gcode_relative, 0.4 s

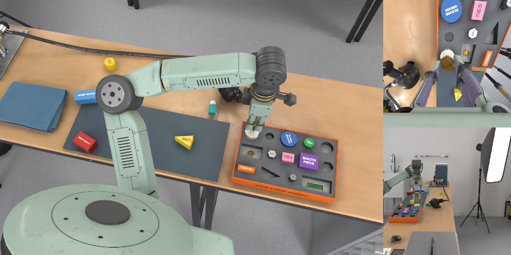R 595 -196 117, 0 1 -100, -100 -6 0, 27. Camera 88 -147 1000, 45 12 -89, 22 -98 -2

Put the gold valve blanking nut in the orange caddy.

G91 G1 X-27.4 Y-88.4 Z8.9 A-0.4 B-0.1 C-1.6 S19.3
